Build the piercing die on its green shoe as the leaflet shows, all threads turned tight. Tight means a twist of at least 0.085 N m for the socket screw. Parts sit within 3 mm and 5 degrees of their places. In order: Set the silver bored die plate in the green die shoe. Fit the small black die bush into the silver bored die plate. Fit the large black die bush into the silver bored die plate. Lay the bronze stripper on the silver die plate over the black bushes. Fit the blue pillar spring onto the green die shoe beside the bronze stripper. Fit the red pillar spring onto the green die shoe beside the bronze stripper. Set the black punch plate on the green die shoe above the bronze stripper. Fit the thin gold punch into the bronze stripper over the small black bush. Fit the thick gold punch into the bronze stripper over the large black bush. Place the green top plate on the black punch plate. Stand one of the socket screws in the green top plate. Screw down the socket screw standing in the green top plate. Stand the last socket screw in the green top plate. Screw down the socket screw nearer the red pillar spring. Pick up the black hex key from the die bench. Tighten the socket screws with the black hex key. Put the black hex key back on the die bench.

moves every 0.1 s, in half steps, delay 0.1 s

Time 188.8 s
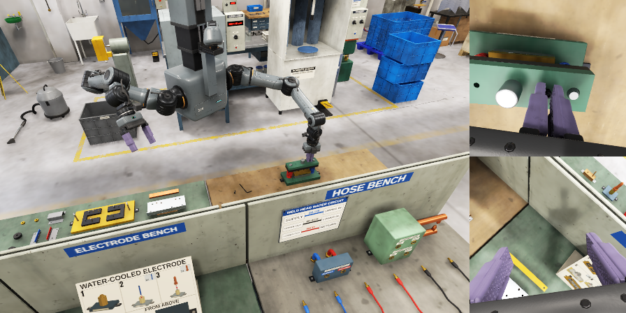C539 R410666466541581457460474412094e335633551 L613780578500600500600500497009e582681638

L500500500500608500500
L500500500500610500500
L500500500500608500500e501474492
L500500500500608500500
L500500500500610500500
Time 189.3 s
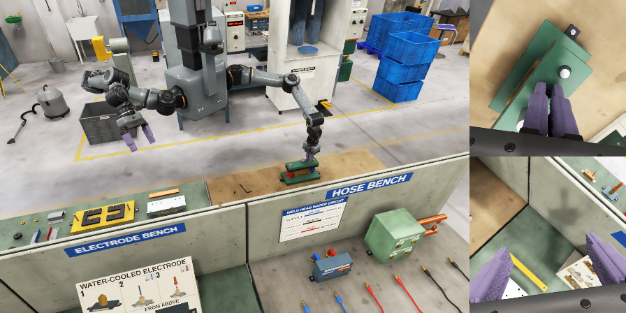C539 R410666466541581457460474412094e335632551 L613780578500600500548500412009e583675636

L500500500500610500500
L500500500500608500500
L500500500500608500500
L500500500500608498500
L500500500500610500500e500496496
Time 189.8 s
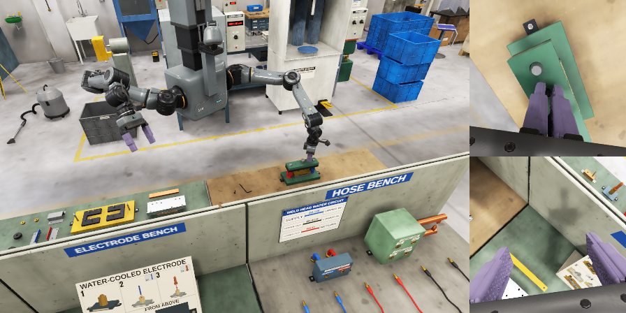C539 R410666466541581457460474412094e335632551 L613781578500600500449500414009e583670633

L500500500500610500500
L500500500500608500500e500504502
L500500500500608500500e499510506
L500500500500608500500
L500500500500610500500e500496496
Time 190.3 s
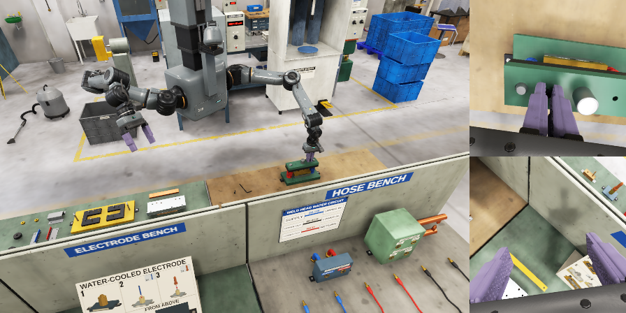C539 R410666466541581457460474412094e335633551 L613781578500600500400500500009e583671633

L500500500500610500500e502506500
L500500500500610500500
L500500500500602500510
L500500500500562500504
L500500500500522500500
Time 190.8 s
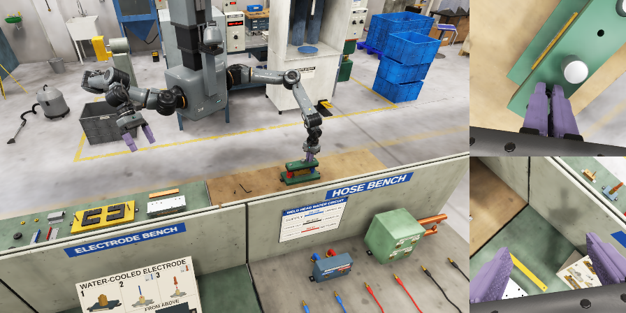C539 R410666466541581457460474412094e335633551 L613781578500600500438500578009e583669632

hold
hold
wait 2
L500500500500454500500
L500500500500408500500
L500502502500392500500
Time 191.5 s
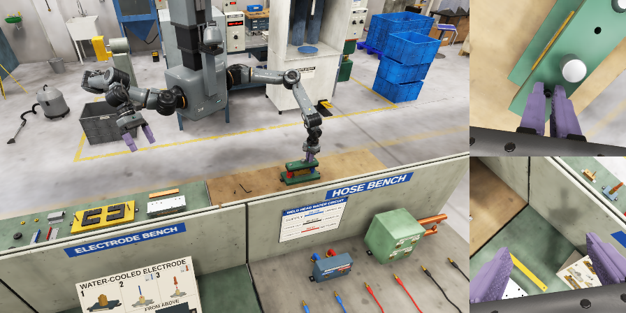C539 R410666466541581457460474412094e335633551 L613781578500600500422500562013e583671633

L502500500500390500500
L500500498500390500500
L500500500500392500500
L500502502500392500500
L500500500500392500500
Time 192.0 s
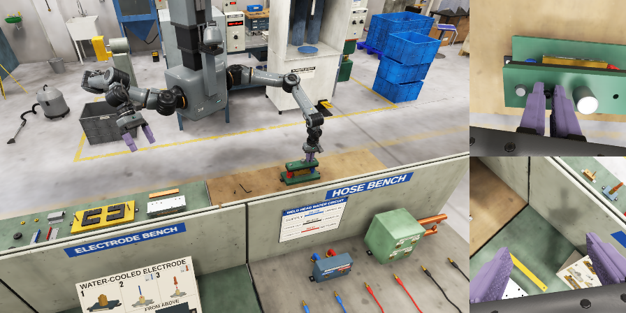C539 R410666466541581457460474412094e335633551 L613781578500600500407500464013e583678637

L500500498500390500500
L500500500500390500500
L500500502500392500500e499512506
L500500500500392500500
L500500498500392500500
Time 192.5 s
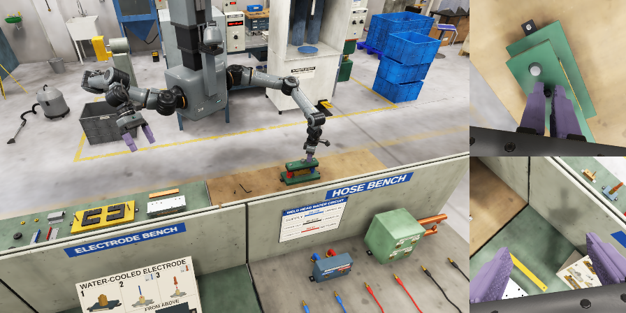C539 R410666467541581457460474412094e335633551 L613781578500600500484500401013e582682638

L500500500500392500500
L500500502500390500500
L500502500500390500500
L500500500500392500500
L500500500502392500500
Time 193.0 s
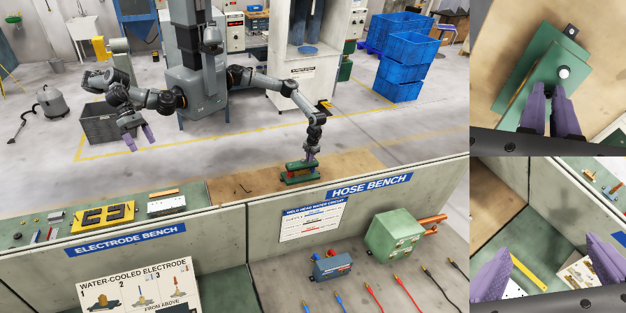C539 R410666467541581457460474412094e335633551 L613781578500600500577499436013e581688640

L500500500502390500500e497510496
L498500498500392500500
L500500500500392500500e498504502
L500502502500390500500
L500500498500390500500e500496498
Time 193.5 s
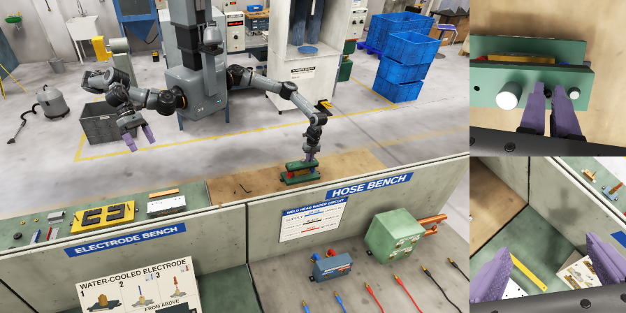C539 R410666467541581457460474412094e335633551 L613781578500600500594500533013e581690639

L500500500500392500500
L502498500500392500500e500498500
L500500502500390500500e500500502
L500500498500390500500
L500500500500398500500
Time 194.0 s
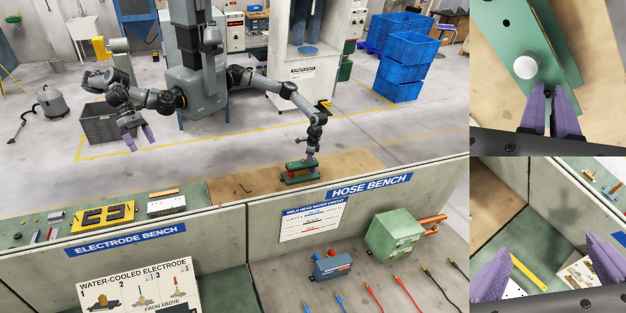C539 R410666466541581457460474412094e335633551 L613781578500600500519500598013e580691639

L498500500500438500500
L500500500500478500500
hold
L500500500500500500487
hold
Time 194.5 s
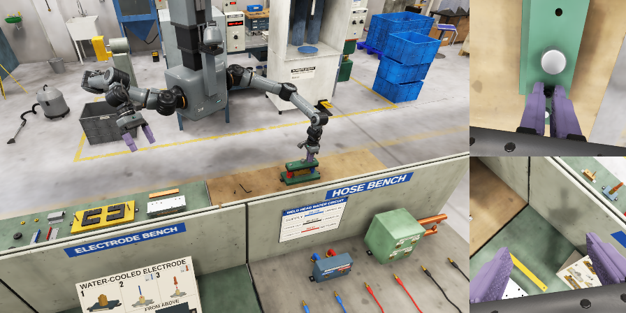C539 R410666466541581457460474412094e335633551 L613781578500600500480500598013e580692639

hold
hold
hold
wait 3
L500500500500546500500e504486500
L500500500500594500500
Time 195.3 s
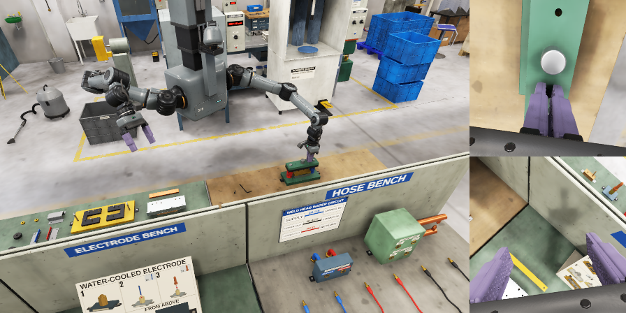C539 R410666466541581457460474412094e335633551 L613781578500600500484500599008e580691639

L500500500500608500500
L500500500500608500500
L500500500500610500500
L500500500500610500500e504480499
L500500500500608500500
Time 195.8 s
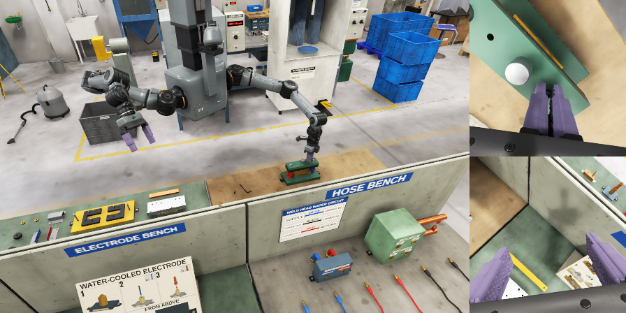C539 R410666466541581457460474412094e335633551 L613781578500600500577500564008e581686639

L500500500500608500500
L500500500500608500500
L500500500500608500500
L500500500500610500500e502478496
L500500500500610500500
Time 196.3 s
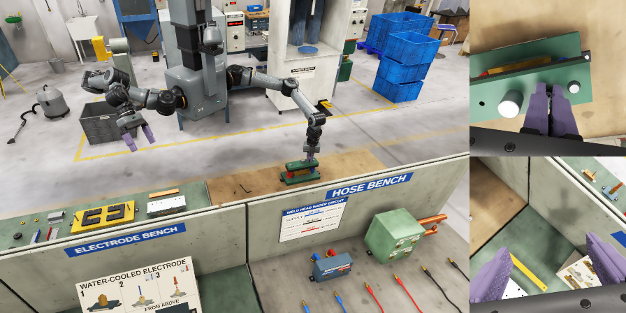C539 R410666466541581457460474412094e335633551 L613781578500600500594500467008e582682638

L500500500500608500500
L500500500500608500500
L500500500500610500500
L500500500500610500500e501474492
L500500500500608500500
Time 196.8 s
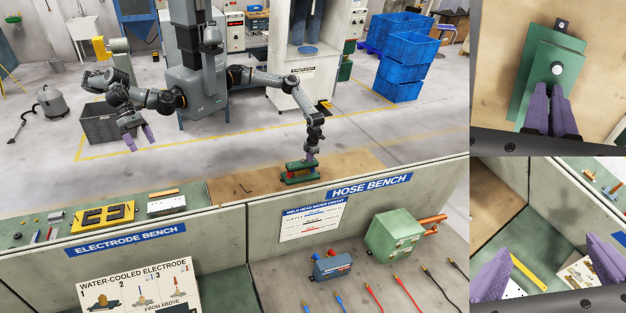C539 R410666466541581457460474412094e335633551 L613781578500600500519500402008e583676636

L500500500500608498500
L500500500500608498500
L500500500500610500500
L500500500500610500500
L500500500500608500500e501490492
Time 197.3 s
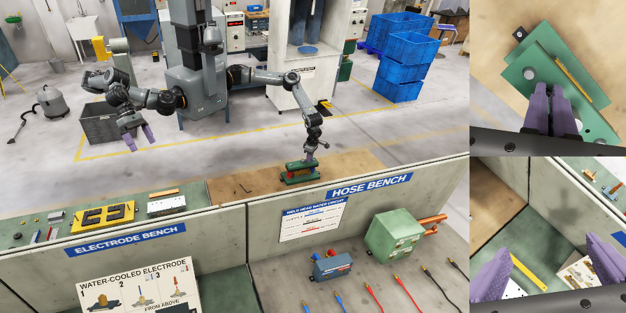C539 R410666466541581457460474412094e335633551 L613781578500600500425500434008e583671634

L500500500500608500500e500500498
L500500500500608500500e502504498
L500500500500608500500e502500496
L500500500500610500500e500498498
L500500500500610500500
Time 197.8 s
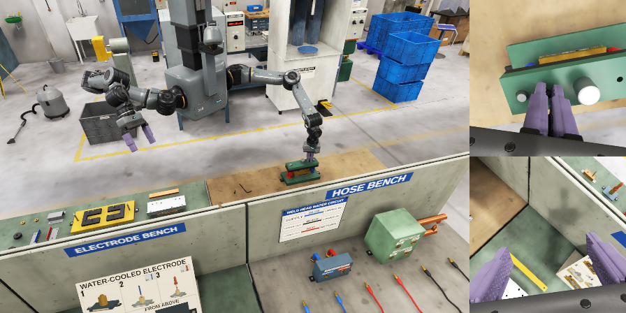C539 R410666467541581457460474412094e335633551 L613781578500600500405500531008e583671633

L500500500500602500510
L500500500500562500504
L500500500500522500500
hold
hold
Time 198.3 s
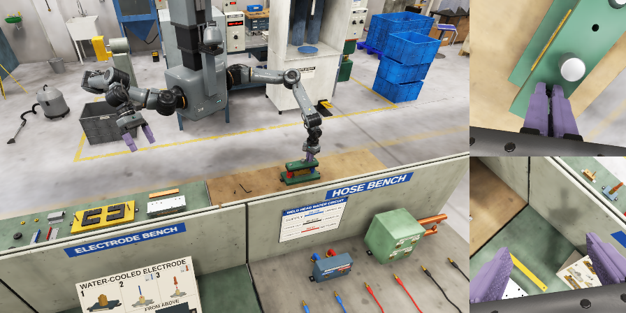C539 R410666466541581457460474412094e335633551 L613781578500600500439500579012e583668632

hold
hold
hold
L500500500500454500500
L500500500500408500500
L500502500500392500500
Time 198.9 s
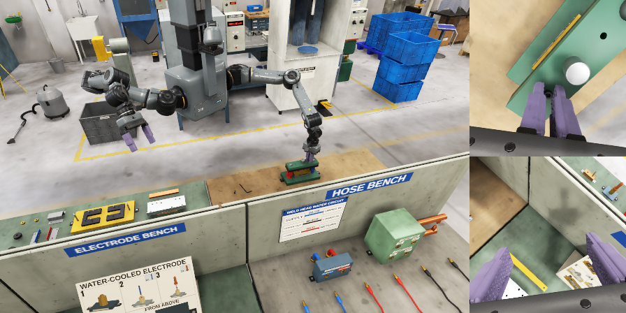C539 R410666466541581457460474412094e335633551 L613781578500600500416500554012e583670633

L500500500500390500500
L500500500500390500500
L500500500500390500500
L500500500500392500500
L500500500500392500500
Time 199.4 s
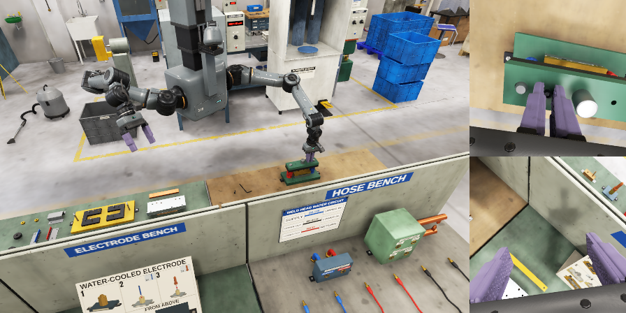C539 R410666466541581457460474412094e335633551 L613781578500600499411500455012e583677636

L500502500500392500500
L500502502500390500500
L500500500500390500500
L502500500500392500500e498512504
L500500500500392500500
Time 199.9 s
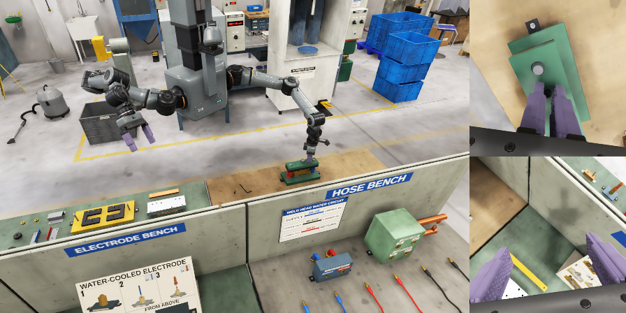C539 R410666466541581457460474412094e335633551 L613781578500600500494500400012e582682638

L500500500500390500500
L500500500500390500500
L500500500500392500500
L500500500500392500500
L500502500500392500500
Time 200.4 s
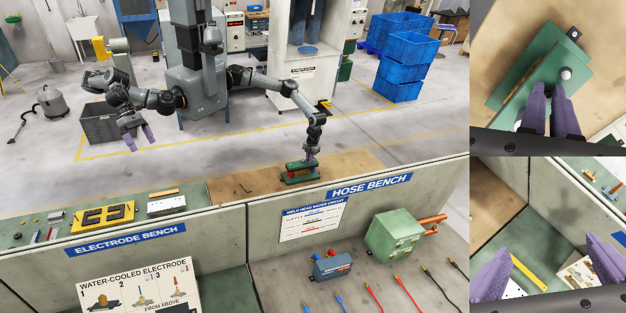C539 R410666466541581457460474412094e335633551 L613781578501600500583499444012e581687639

L500500500500392500500
L500500500500390500500e498508498
L500500500500390500500
L500498498500392500500e498502498
L498500500500392500500
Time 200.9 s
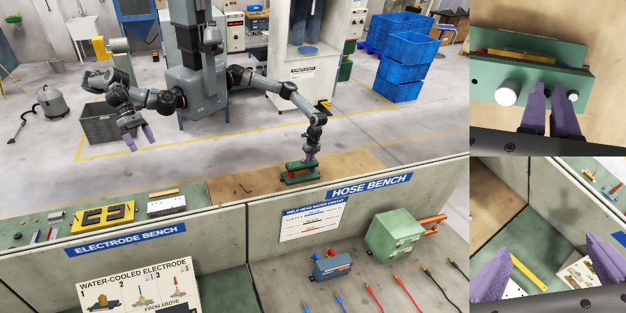C539 R410666466541581457460474412094e335633551 L613781578500600501590499543012e581690639

L500500500500390500500e500498500
L500502502500390500500
L500500500500392500500
L498500500500392500500e496512501
L500500500498398500500
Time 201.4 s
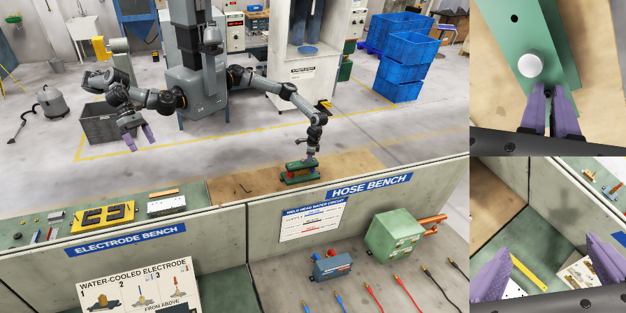C539 R410666466541581457460474412094e335633551 L613781578500600501509499600012e580692639

L500500500500436500500
hold
hold
L502500500498500500488
hold
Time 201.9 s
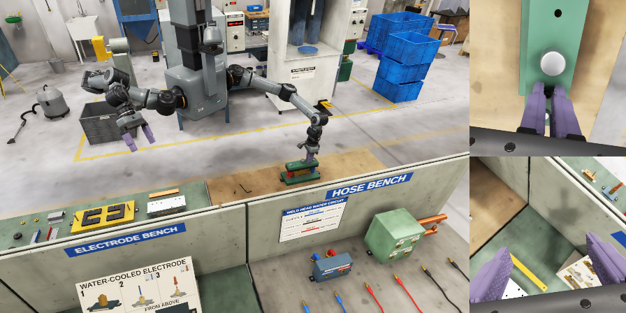C539 R410666466541581457460474412094e335633551 L613781578500600500480500598012e580693639

L500500500
hold
hold
hold
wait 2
L500500500500546500500
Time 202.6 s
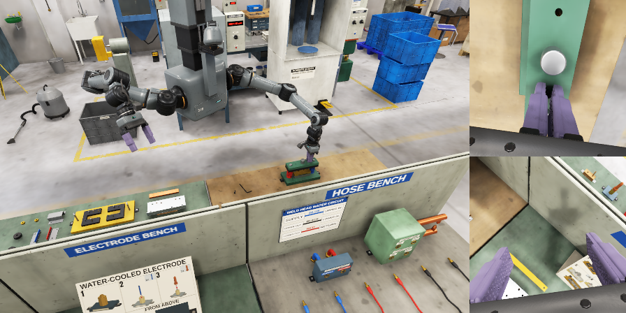C539 R410666466541581457460474412094e335633551 L613781578500600500480500598009e580693640

L500500500500594500500
L500500500502608500500e505478495
L500500500500608500500
L500500500500608500500
L500500500500608500500
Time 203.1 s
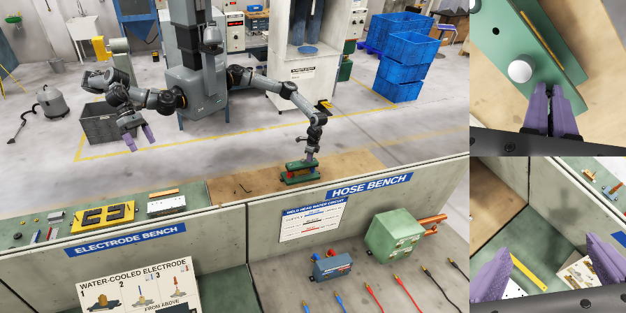C539 R410666467541581457460474412094e335633551 L613781578500600500570500572009e581689639

L500500500500608500500
L500500500500610498500
L500500500500610500500
L500500500500608500500e504478497
L500500500500608500500
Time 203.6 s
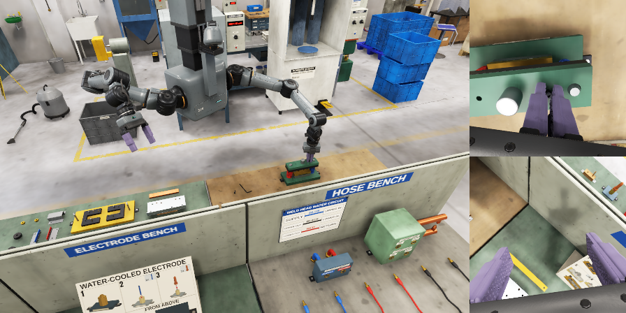C539 R410666466541581457460474412094e335633551 L613781578500600500597500477009e582685638

L500500500500610500500
L500500500500610498500
L500500500500608498500
L500500500500608500500
L500500500500610500500e503476492
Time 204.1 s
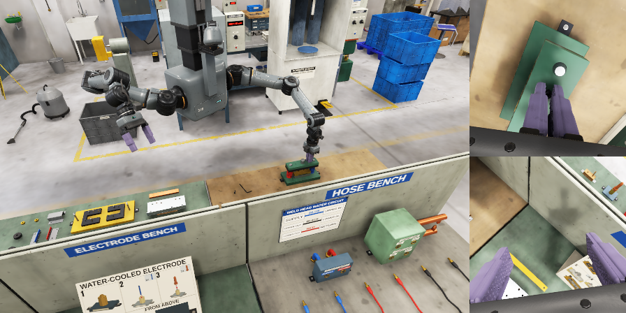C539 R410666466541581457460474412094e335633551 L613781578500600500529500404009e583680637

L500500500500610500500
L500500500500608500500
L500500500500608500500
L500500500500610500500
L500500500500610500500
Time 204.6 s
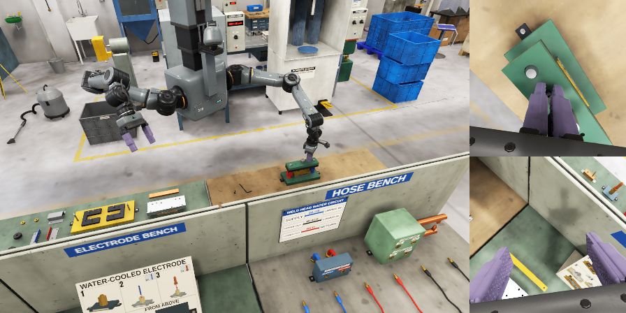C539 R410666466541581457460474412094e335633551 L613781578500600500432500427009e583674635

L500500500500608500500e500474486
L500500500500608500500e499480490
L500500500500608500500e500498498
L500500500500610500500
L500500500500610500500e500498498
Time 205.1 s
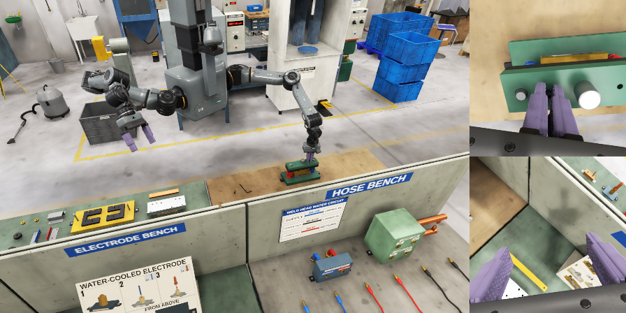C539 R410666466541581457460474412094e335633551 L613781578500600500402500522009e583671633

L500500500500608500500
L500500500500600500510
L500500500500562500504
L500500500500522500500
hold
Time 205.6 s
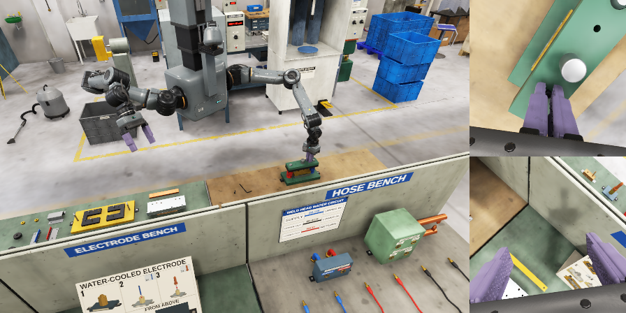C539 R410666466541581457460474412094e335633551 L613781578500600500439500579013e583669632

hold
L500498498
hold
hold
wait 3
L500500500500454500500
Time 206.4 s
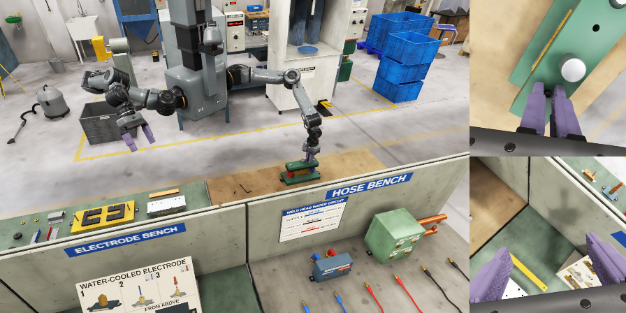C539 R410666466541581457460474412094e335633551 L613781578500600500439500579013e583668632

L500500500500408500500
L500502502502392500500
L500502502500392500500
L500500500500392500500
L500500502500390500500
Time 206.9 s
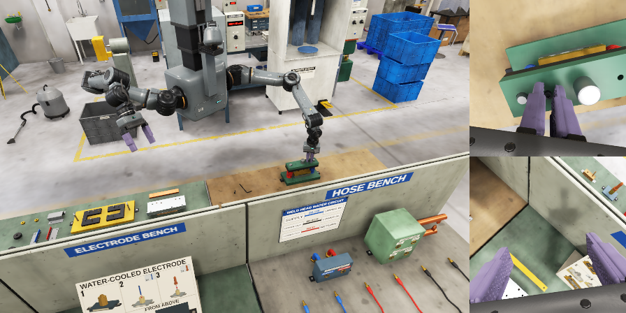C539 R410666467541581457460474412094e335633551 L613781578500600500400500495013e583675635

L500500500500390500500
L500500500500392500500
L500500498500392500500
L500500500500392500500
L500500500500390500500
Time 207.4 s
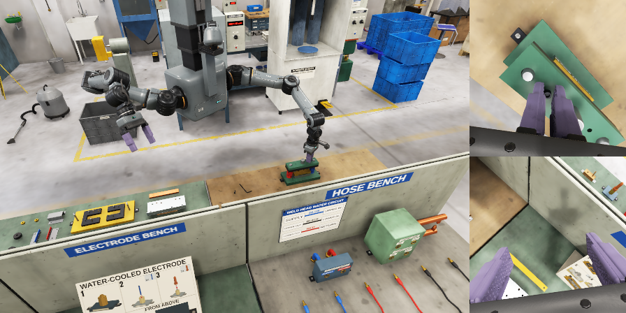C539 R410666466541581457460474412094e335633551 L613781578500600500454500411013e583681638

L500500500500390500500
L500502500500392500500
L500502500500392500500e498512502
L500500500500390500500
L500500500500390500500
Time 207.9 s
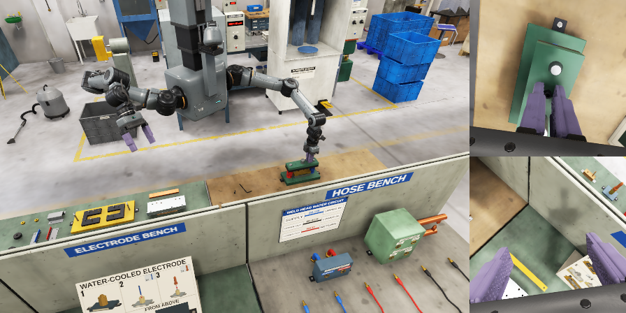C539 R410666466541581457460474412094e335633551 L613781578500600500554499416013e582685639

L500500502500392500500
L500500500500392500500
L500500500500392500500
L500500500500392500500
L500500500500390500500e498504498
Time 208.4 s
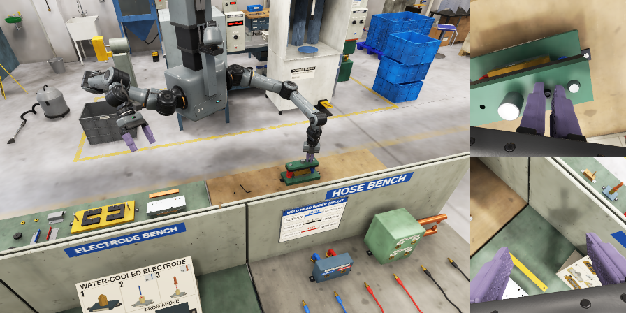C539 R410666466541581457460474412094e335633551 L613781578501600500600499503013e581690640

L500500498500390500500e500496496
L500500500500392500500
L500500500500392502500e498502498
L500500500500390502500
L500500500500390500500e500498502
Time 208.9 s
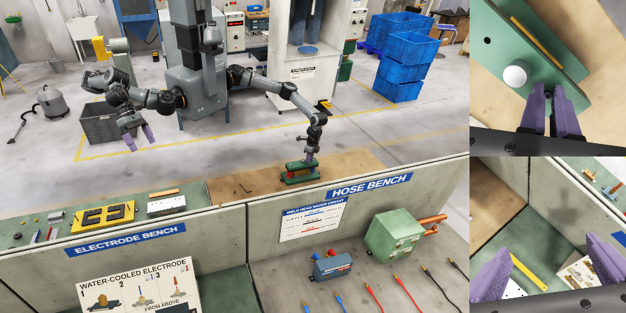C539 R410666466541581457460474412094e335633551 L613781578500600500548500588013e580691639

L498502502500392500500
L500498500500400500500e500504502
L500500500500436500500
hold
L500500500
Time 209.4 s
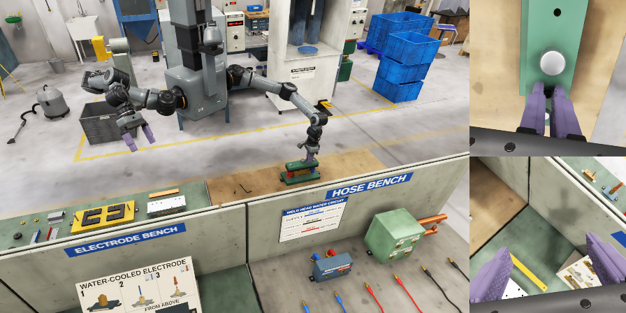C539 R410666466541581457460474412094e335633551 L613781578500600500480500598013e580691639

L500500500500500500487
hold
L500500500
hold
hold
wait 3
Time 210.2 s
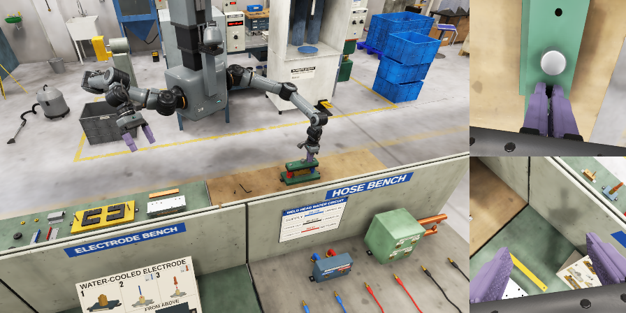C539 R410666466541581457460474412094e335633551 L613781578500600500480500598009e580691639

L500500500500546500500
L500500500500592500500
L500500500500608500500
L500500500500610500500
L500500500500608500500e504480497
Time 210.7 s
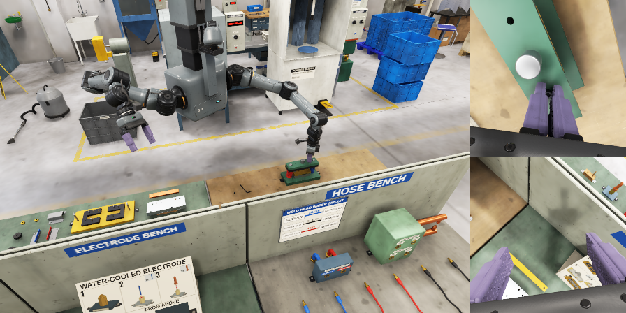C539 R410666466541581457460474412094e335633551 L613781578500600500554500584009e581689639

L500500500500608500500
L500500500500610500500
L500500500500610500500
L500500500500608500500
L500500500500608500500e502478498
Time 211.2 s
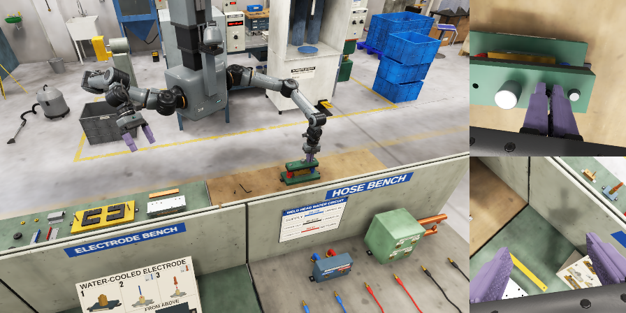C539 R410666466541581457460474412094e335633551 L613781578500600500600500497009e582685638

L500500500500610500500
L500500500500608498500
L500500500500608498500
L500500500500610500500e503478492
L500500500500610500500
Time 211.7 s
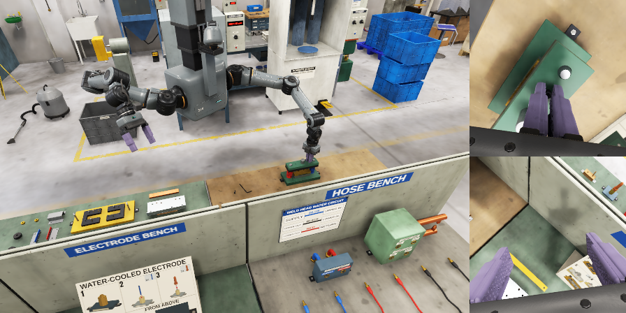C539 R410666467541581457460474412094e335633551 L613781578500600500548500412009e583679637

L500500500500608500500
L500500500500608500500
L500500500500610500500
L500500500500610500500e502474484
L500500500500610500500
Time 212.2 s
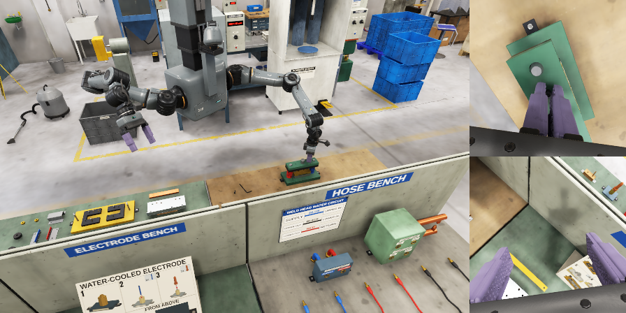C539 R410666467541581457460474412094e335633551 L613781578500600500449500414009e583673634

L500500500500608500500e499488494
L500500500500608500500
L500500500500608500500e500498496
L500500500500608500500e500506502
L500500500500608500500
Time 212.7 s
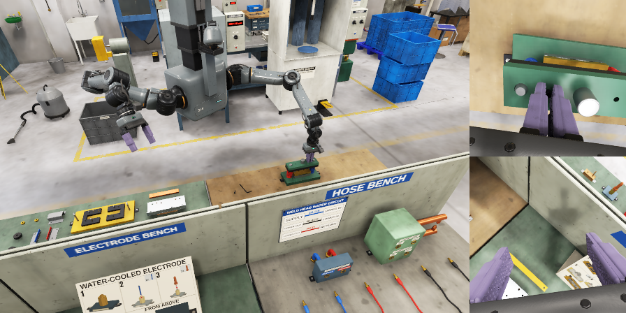C539 R410666466541581457460474412094e335633551 L613781578500600500400500500009e583671633

L500500500500610500500e500496496
L500500500500610500500
L500500500500602500510
L500500500500562500504
L500500500500522500500
